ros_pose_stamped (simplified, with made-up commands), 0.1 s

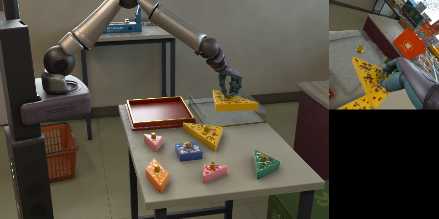R 664 -222 157, 0 -1 -100, 100 6 0, 9, tips 16 37 124, 22 62 123, 3 61 122, -10 40 66, -22 39 60. Base. Camera -332 -1574 792, 43 82 -39, 88 -47 0
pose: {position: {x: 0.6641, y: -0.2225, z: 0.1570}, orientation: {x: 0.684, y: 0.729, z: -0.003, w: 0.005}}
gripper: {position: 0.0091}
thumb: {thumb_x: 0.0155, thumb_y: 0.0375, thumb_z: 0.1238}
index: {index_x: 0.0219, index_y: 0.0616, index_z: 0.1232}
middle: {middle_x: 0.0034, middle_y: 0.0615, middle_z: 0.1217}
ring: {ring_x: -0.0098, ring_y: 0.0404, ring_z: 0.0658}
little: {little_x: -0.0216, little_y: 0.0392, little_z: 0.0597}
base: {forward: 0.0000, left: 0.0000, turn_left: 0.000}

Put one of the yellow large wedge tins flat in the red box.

pose: {position: {x: 0.6371, y: -0.1653, z: 0.1573}, orientation: {x: 0.621, y: 0.784, z: -0.008, w: 0.001}}
gripper: {position: 0.0000}
thumb: {thumb_x: 0.0154, thumb_y: 0.0491, thumb_z: 0.1199}
index: {index_x: 0.0213, index_y: 0.0558, index_z: 0.1213}
middle: {middle_x: 0.0042, middle_y: 0.0566, middle_z: 0.1197}
ring: {ring_x: -0.0098, ring_y: 0.0405, ring_z: 0.0659}
little: {little_x: -0.0212, little_y: 0.0392, little_z: 0.0589}
base: {forward: -0.0001, left: 0.0001, turn_left: 0.000}
